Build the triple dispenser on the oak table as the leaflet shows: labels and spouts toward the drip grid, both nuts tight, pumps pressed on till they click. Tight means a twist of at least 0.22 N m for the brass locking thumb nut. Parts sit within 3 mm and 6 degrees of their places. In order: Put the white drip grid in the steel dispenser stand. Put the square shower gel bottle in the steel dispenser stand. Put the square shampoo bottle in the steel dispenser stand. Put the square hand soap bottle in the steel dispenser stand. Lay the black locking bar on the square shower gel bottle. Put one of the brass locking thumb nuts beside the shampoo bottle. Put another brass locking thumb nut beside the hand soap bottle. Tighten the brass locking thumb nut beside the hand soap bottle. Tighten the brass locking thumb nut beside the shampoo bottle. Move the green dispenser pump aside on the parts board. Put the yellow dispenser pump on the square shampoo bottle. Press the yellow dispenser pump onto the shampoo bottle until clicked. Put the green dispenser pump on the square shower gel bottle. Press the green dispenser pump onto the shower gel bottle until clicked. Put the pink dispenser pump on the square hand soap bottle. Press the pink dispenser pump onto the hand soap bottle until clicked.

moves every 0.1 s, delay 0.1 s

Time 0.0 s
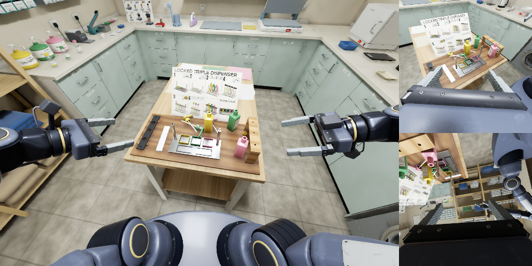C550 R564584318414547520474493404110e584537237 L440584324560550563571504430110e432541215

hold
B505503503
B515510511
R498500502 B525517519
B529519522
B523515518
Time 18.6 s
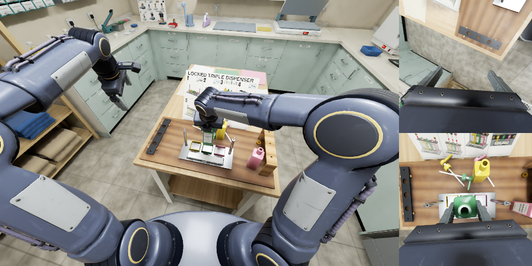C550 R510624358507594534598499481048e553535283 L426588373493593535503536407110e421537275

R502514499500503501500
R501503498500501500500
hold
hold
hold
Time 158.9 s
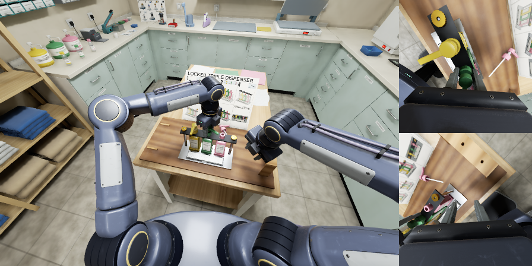C550 R551619326500596528552524418042e587537245 L510627357499600500581500559031e439568324

L499500499500552499500
L499500499500552500500
L500500499500549500500e499512506
L500502499500531500500
L499504499
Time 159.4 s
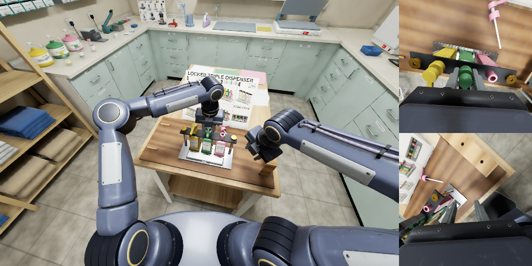C550 R551619326501596528552524418042e587538245 L510627358500600500598500479031e438573327

L499506499500502500500
L499508499
hold
hold
L499504499
L499501499
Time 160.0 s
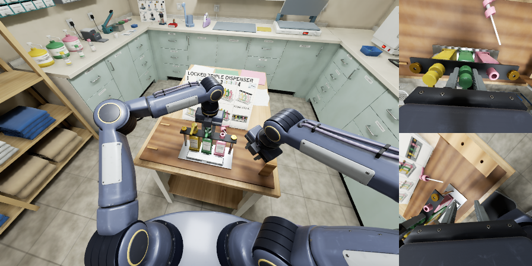C550 R551619326501596528552524418042e587537245 L510627358500600500597500477031e438574327

L499498499
L499495499
hold
L500496498
hold
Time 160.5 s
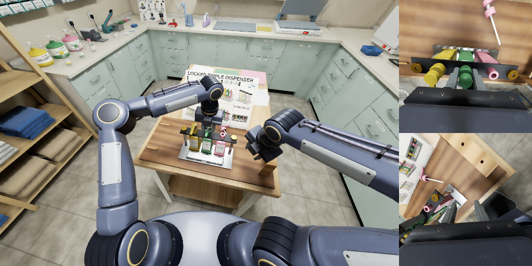C550 R551619326500596528552524418042e587538245 L509626358500600500597500477031e438573327

hold
hold
L499500499
L499502499500500500510
L499502499500500500509
hold
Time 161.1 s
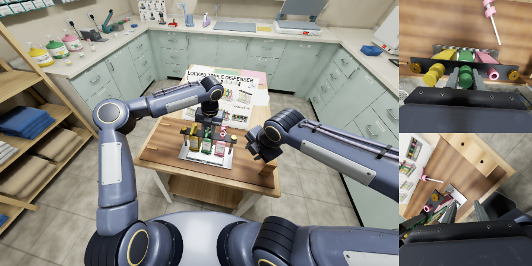C550 R551619326500596528552524418042e587538245 L510627357500600500597500477031e438573327

hold
hold
hold
L500498499
L500486499
L500473499501499500500
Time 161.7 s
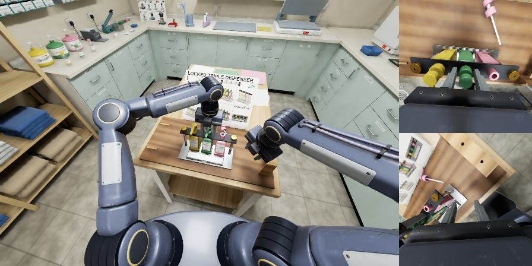C550 R551619326501596528552524418042e587538245 L510626358500600500597500477040e438572326

L499462499502493499500e503487493
R500497499500499500506 L497460501502488497500
R499486501499496500500 L488471508502484496500
R497475504497491500500 L478487514503483497500
R494472516496486501500 L471498518503482497500
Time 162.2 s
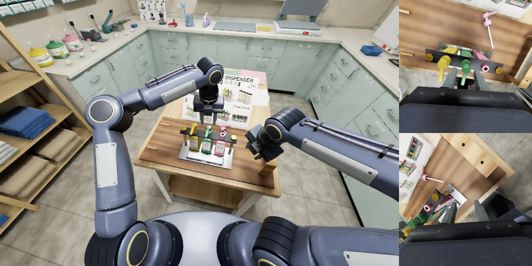C550 R551617326500596528554523419042e587538244 L508610359503600503600497492040e437567323

R493479527496484501500 L471504518503482496500
R492495534495483501500 L472506518503482496500
R492509535495482501500 L472505518503482496500
R493517534496482501500 L473506517503482496500e480502494
R494520533496482501500 L473506516503482497500e481502494
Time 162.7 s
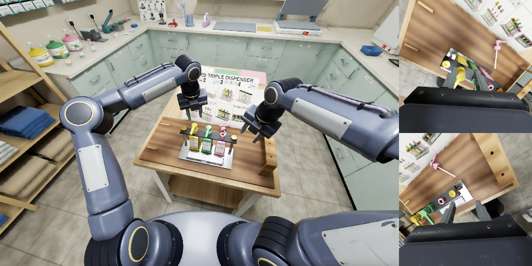C550 R548610341491598517575518437048e574532258 L493612369508599510596490525040e425565318

R494520532496482501500e468503546 L474505516503482497500e484501493
R494519531496482501500 L475504516504483496500e485501493
R494519530496482501500 L475504515504483496500
R494520530496482501500 L475504516503482497500
R494520530496482501500 L475505516503482497500
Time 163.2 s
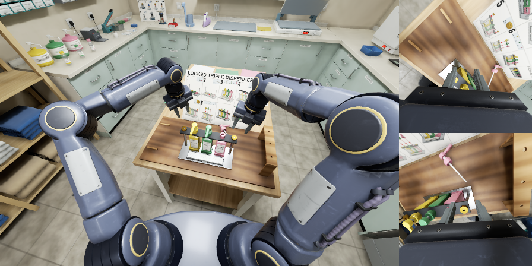C550 R544621358486599504592515464048e559535282 L479615378510598519581481555040e416565314

R494520531496482501500 L475505516503482496500
R494519531496482501500 L475505516503482496500
R495520532496482502500 L474505516503482496500
R495521533496482502500 L474505516503482497500
R495521534496483501500 L475504515503483497500e492504499
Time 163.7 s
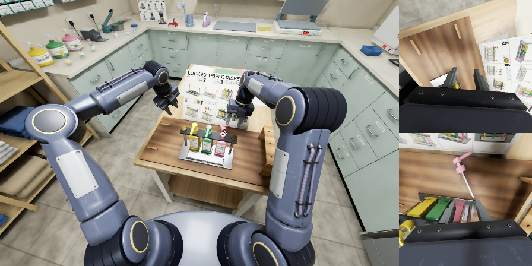C550 R541633378484598489599516499048e553553311 L464618388508596528554472579040e410565310

R494521534496483501500 L476504515503484497500
R494521533497485501500 L477505514503485497500
R496521525498488501500 L477505514503484497500
R497522514499492500500 L474504516503483497500
R497515505500496500500 L472505517503482497500
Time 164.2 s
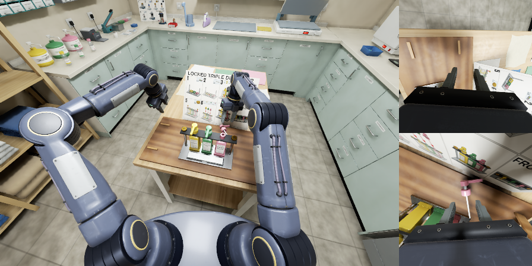C550 R538644393487597479595518523048e549576328 L452621396505594535529466589040e407567309

R498506501 L471506517504482496500
L472510516504483496500
R501499499500500500500 L473517516503482497500e496513506
L482521511502485497500
L490522506502488498500
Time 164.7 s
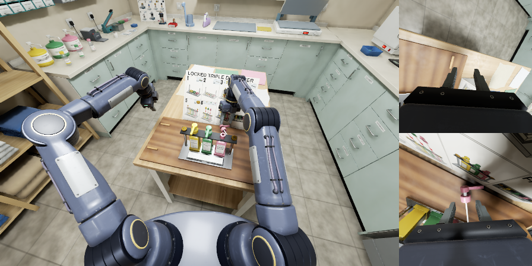C550 R537648395488597478595518527048e549581330 L437627406498591540496460591040e405570310

L496514501502493499500
L500506499
hold
L501499499500500500500
hold
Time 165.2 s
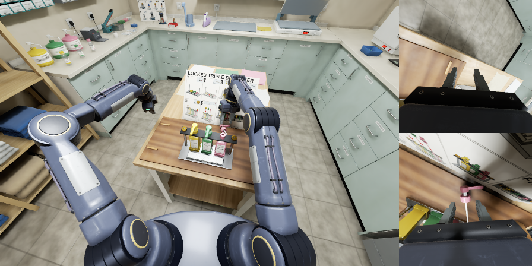C550 R537648395488597478595518527048e549581330 L434634408496591542484458589040e405572311

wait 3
R501499498
L501499499
hold
R501500498
L501499498
hold
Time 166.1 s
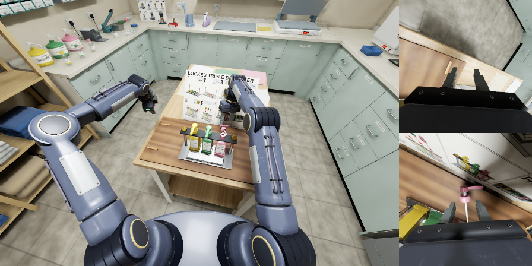C550 R538648395488597478595518527048e549581330 L434634408496591542484458589040e405572311

R500505497
R498513494501500499500
R497520492
R497523492501500499500
R498521493
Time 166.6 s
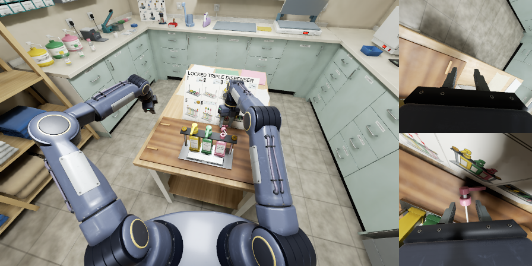C550 R537655393489597478595517527048e548579329 L434634408496591542484458589040e405572311

R499517494
R500510496
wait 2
R500499499500500500460
R500499499500500500460
R500499499500500500460
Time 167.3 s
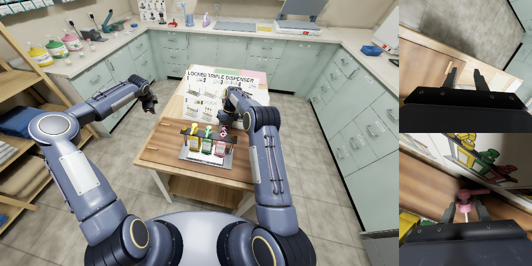C550 R536661391489597479595517527048e548579329 L434634408496591542484458589040e405572311

hold
R501500499500500500460
R501500499500500500468
hold
hold
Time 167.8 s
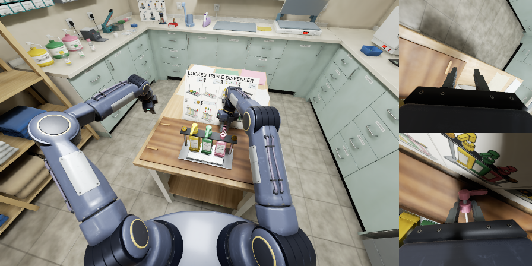C550 R536662391489597478595517527028e548579329 L434634408496591542484458589040e405572311

hold
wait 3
Re505503501
Re512504501
Re516505502
Re516506502
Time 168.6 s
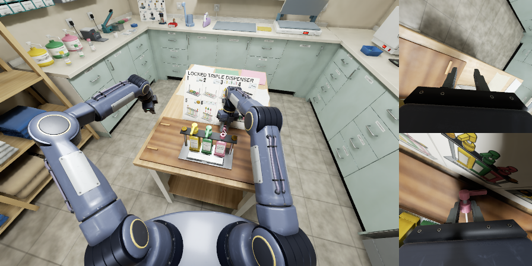C550 R536661391490597478595516527027e550579329 L434634408496591542484458589040e405572311

Re515507502
Re515508502
Re515509502
R500493499e512505500
R500481499501500500500
